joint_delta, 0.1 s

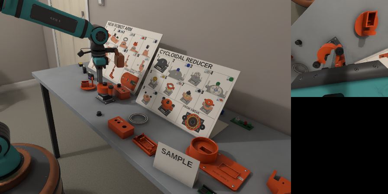R joints 33 -6 118 0 68 9, 489 -279 100, 0 0 -100, 67 74 0, 25. Camera -305 -900 508, 81 36 -45, 43 -90 5

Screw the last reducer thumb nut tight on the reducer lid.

R500500500500499880475
